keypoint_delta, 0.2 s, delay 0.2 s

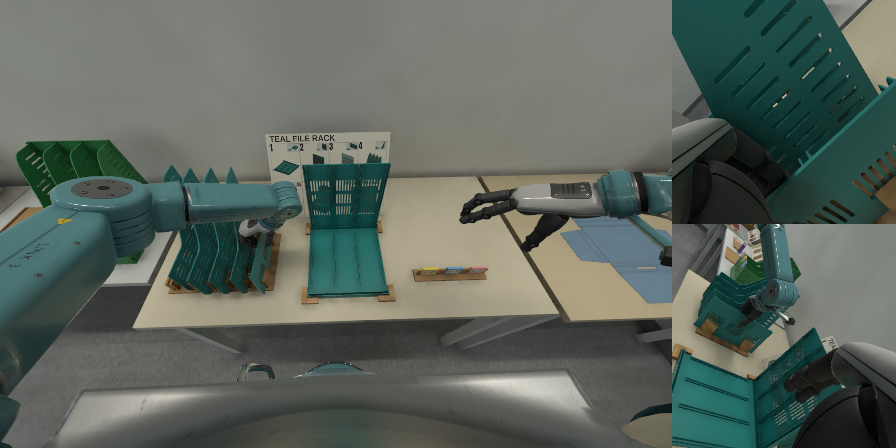R 298 340 240, -15 98 10, -88 -18 45, 96, tips 15 -12 123, 21 106 124, 4 106 125. L -220 566 357, 0 100 0, 100 0 3, 17, tips 15 -31 125, 21 -63 126, 4 -63 126. Base. Camera 680, 0 80 60, 100 0 0

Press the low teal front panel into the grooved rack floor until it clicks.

R500500500 L499552499495500500504500501t500500500i500500500m500500500 B500500500
